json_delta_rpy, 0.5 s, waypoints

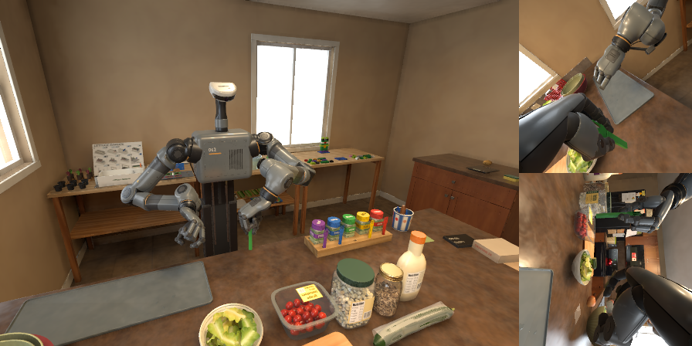R 515 -253 188, 57 -54 -62, 78 59 20, 16, tips 18 24 108, 26 69 109, 6 43 75, -13 41 67. L 569 -36 230, 1 0 -100, 3 100 0, 0, tips 16 -33 123, 24 -54 125, 6 -45 63, -14 -43 57. Base. Camera 1289 -293 701, -88 35 -32, 37 93 1

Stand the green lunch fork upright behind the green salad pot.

{"right": {"position": {"x": -22.7, "y": -111.3, "z": 11.1}, "rotation": {"roll": 34.8, "pitch": 31.0, "yaw": -19.1}, "thumb": {"thumb_x": 0.0, "thumb_y": -0.1, "thumb_z": 0.0}, "index": {"index_x": 0.3, "index_y": 0.7, "index_z": 0.3}, "middle": {"middle_x": 0.0, "middle_y": 0.0, "middle_z": 0.1}, "ring": {"ring_x": -0.1, "ring_y": 0.2, "ring_z": -0.4}}, "left": {"position": {"x": -9.7, "y": 152.0, "z": 2.7}, "rotation": {"roll": 0.5, "pitch": -0.5, "yaw": 4.8}, "thumb": {"thumb_x": 5.0, "thumb_y": -16.3, "thumb_z": -5.1}, "index": {"index_x": -1.0, "index_y": 16.9, "index_z": -7.8}, "middle": {"middle_x": 0.0, "middle_y": 0.0, "middle_z": -0.1}, "ring": {"ring_x": 0.1, "ring_y": 0.2, "ring_z": 0.1}}}
